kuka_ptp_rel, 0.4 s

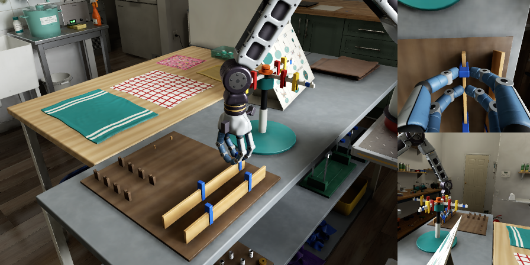R joints -46 41 108 1 31 -134, 591 388 932, -1 0 -100, -100 0 1, 14, tips 18 -14 146, 18 16 146, -18 9 145, -18 -8 145. Torso joints 511. Base. Camera 80 1076 1499, 60 -63 -49, -74 -67 -4

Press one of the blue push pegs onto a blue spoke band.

PTP_REL {A1 0.23, A2 -8.09, A3 -0.96, A4 -0.14, A5 9.01, A6 0.20}
GRIP(0.0)
SET_thumb({thumb_x 0.0, thumb_y 22.2, thumb_z -16.1})
SET_index({index_x 0.0, index_y -29.3, index_z -23.9})
SET_middle({middle_x 0.0, middle_y -28.1, middle_z -22.9})
SET_ring({ring_x 0.0, ring_y 27.8, ring_z -23.4})
